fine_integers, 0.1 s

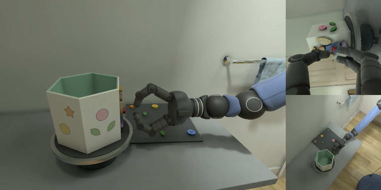R 723 -87 158, 42 91 0, -17 8 -98, 17, tips 0 -21 158, 15 19 160, -15 19 160. Camera 346 129 408, 76 -50 -42, -54 -84 2
72266,-8697,15815,-14943,4845,-1906,1719,0,-2052,15826,1517,1924,15992,-1517,1910,15989

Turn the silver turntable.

71254,-9420,15461,-13653,7584,641,1765,0,-2073,15833,1517,1977,15985,-1517,1923,15981
